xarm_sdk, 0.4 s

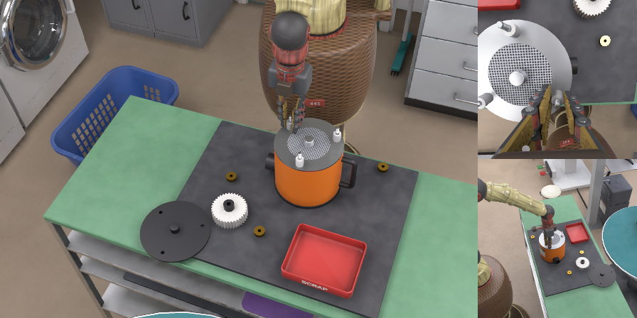R 490 -61 1053, 0 0 -100, -29 -96 0, 20. Base. Camera 1472 -16 2124, -62 -12 -78, -10 99 -7
arm.set_servo_cartesian([490.2, -61.2, 1052.7, -179.8, -0.1, -16.7])
arm.set_gripper_position(131)
base.move(0.0, 0.0, 0.0)

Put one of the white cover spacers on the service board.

arm.set_servo_cartesian([490.3, -61.4, 1052.4, -179.8, -0.1, -16.8])
arm.set_gripper_position(0)
